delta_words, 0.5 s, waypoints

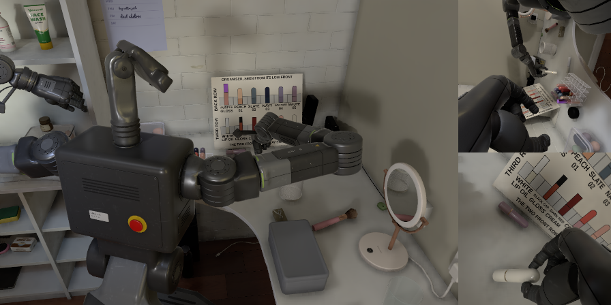R 105 788 1085, 5 100 0, -14 0 99, 8, tips 15 30 124, 16 61 126, 6 44 73, -10 40 65, -21 39 58. L -467 511 956, 25 80 54, -95 10 29, 20, tips 15 -22 125, 16 -71 126, 6 -43 74, -10 -40 66, -21 -39 59. Base. Camera 862, 0 58 82, 100 1 0

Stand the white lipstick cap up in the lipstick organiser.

R left 6 tipaway 0 close 3t500502500i500499500m500500500r500500500l500500500 L right 0 open 1t500500500i500500500m500500500r500500499l500500500 B500500500
